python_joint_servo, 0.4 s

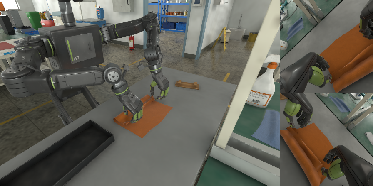R joints 85 28 -87 84 -101 69 -145, 537 -67 847, -31 -2 -95, 87 41 -29, 21, tips 15 29 124, 21 65 125, 4 65 125, -12 65 122, -28 67 109. L joints 108 29 -121 91 88 -60 65, 530 132 846, -32 0 -95, -95 -3 32, 20, tips 15 -29 124, 21 -64 125, 4 -65 125, -13 -65 121, -28 -67 109. Torso joints 333. Base. Camera 912 -425 1286, -56 63 -53, 76 66 -1
right.servo_j([1.481, 0.491, -1.525, 1.467, -1.757, 1.209, -2.534])
right.gripper.move(0.021)
right.move_thumb(0.015, 0.029, 0.124)
right.move_index(0.021, 0.065, 0.125)
right.move_middle(0.004, 0.065, 0.125)
right.move_ring(-0.012, 0.065, 0.122)
right.move_little(-0.028, 0.067, 0.109)
left.servo_j([1.881, 0.503, -2.110, 1.591, 1.530, -1.040, 1.133])
left.gripper.move(0.020)
left.move_thumb(0.015, -0.029, 0.124)
left.move_index(0.021, -0.064, 0.125)
left.move_middle(0.004, -0.065, 0.125)
left.move_ring(-0.013, -0.065, 0.121)
left.move_little(-0.028, -0.067, 0.109)
torso.move(0.333)
base.move(0.000, 0.000, 0.000)

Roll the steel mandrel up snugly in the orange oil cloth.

right.servo_j([1.512, 0.544, -1.527, 1.599, -1.869, 1.170, -2.440])
right.move_little(-0.028, 0.066, 0.109)
left.servo_j([1.958, 0.531, -2.146, 1.715, 1.395, -1.002, 1.283])
left.move_index(0.021, -0.065, 0.126)
left.move_ring(-0.013, -0.064, 0.121)
